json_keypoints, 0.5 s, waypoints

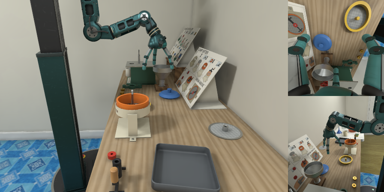R 386 -104 204, 0 0 -100, -76 65 0, 148, tips 0 -83 153, 72 41 152, -72 41 153. Base. Camera 27 -1021 412, 28 89 -36, 95 -30 0
{"arm": {"points": [385.8, -104.0, 323.9, 449.2, -158.8, 203.8, 322.2, -49.1, 203.9], "thumb": [0.0, -83.0, 152.7], "index": [71.7, 41.4, 152.3], "middle": [-71.6, 41.4, 152.8]}, "base": [0.0, 0.0, 0.000]}

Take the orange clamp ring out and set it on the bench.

{"arm": {"points": [385.7, -105.5, 323.6, 449.1, -160.3, 203.5, 322.1, -50.6, 203.7], "thumb": [0.0, -83.4, 152.0], "index": [71.6, 41.7, 152.2], "middle": [-71.8, 40.9, 152.9]}, "base": [0.2, 0.1, -0.239]}
